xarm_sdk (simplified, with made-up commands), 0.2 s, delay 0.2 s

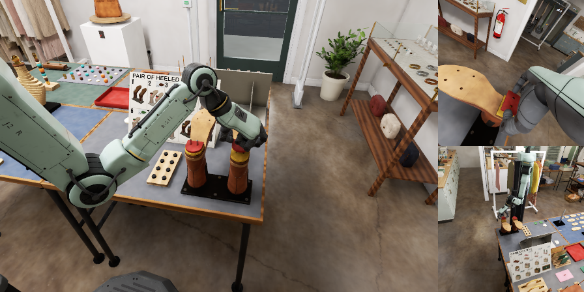R 458 -356 238, 17 9 -98, 9 -99 -7, 30, tips 22 23 131, 22 90 132, 8 54 76, -13 51 68. Base. Camera -103 -450 714, 73 21 -65, 29 -96 1
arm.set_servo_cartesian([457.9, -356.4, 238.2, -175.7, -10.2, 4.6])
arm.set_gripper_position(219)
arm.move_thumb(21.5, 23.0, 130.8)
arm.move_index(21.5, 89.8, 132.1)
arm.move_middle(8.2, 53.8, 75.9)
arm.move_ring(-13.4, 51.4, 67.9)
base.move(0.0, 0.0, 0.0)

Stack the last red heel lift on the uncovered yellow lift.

arm.set_servo_cartesian([457.6, -357.1, 229.9, -175.3, -10.4, 4.5])
arm.set_gripper_position(108)
arm.move_thumb(22.0, 30.5, 128.6)
arm.move_index(22.1, 84.1, 130.9)
arm.move_middle(8.2, 53.9, 76.3)
arm.move_ring(-13.4, 51.5, 68.3)
base.move(-0.2, 0.0, 0.0)
